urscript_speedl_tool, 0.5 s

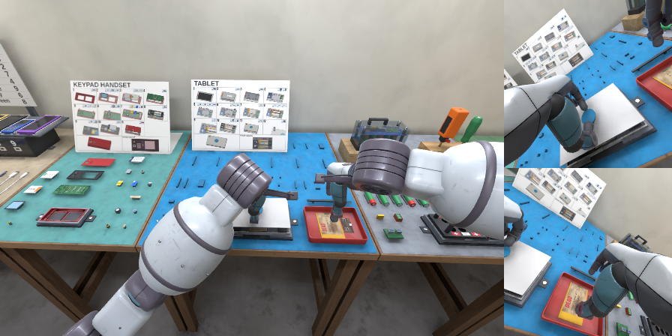R 223 462 453, 1 100 4, 12 -4 99, 49, tips 21 11 153, 22 105 154, 9 54 93. L 9 506 468, -1 100 5, -5 5 -100, 17, tips 25 -32 134, 26 -82 136, 9 -56 79. Base. Camera 556, 0 60 80, 100 0 0

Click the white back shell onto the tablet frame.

speedl(in_tool([0.000, 0.000, 0.000, 0.00, 0.00, 0.00]), a=5) # right
rq_move(150) # right
set_thumb([0.000, 0.000, 0.000]) # right
set_index([0.000, 0.000, 0.000]) # right
set_middle([0.000, 0.000, 0.000]) # right
speedl(in_tool([0.001, 0.003, 0.026, -0.01, 0.00, -0.02]), a=5) # left
rq_move(251) # left
set_thumb([-0.002, 0.004, 0.000]) # left
set_index([-0.001, -0.007, 0.002]) # left
set_middle([0.000, 0.002, 0.007]) # left
set_base([0.000, 0.000, 0.000])
